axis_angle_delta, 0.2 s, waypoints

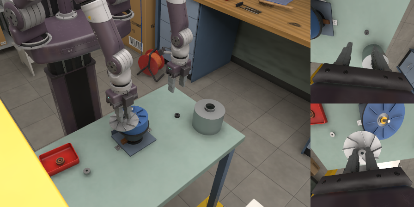R 447 -65 223, 0 0 -100, 0 100 0, 21. L 407 230 191, 0 -1 -100, -1 100 -1, 52. Base. Camera 1041 -424 886, -57 49 -66, 64 77 2

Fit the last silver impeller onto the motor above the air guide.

right position: -2.9 3.9 0.0; rotation: 0.73 0.67 0.12 0.6; gripper: 0.0
left position: -0.2 2.0 -4.8; rotation: 0.99 -0.08 0.12 0.7
base: 0.0 0.0 0.0
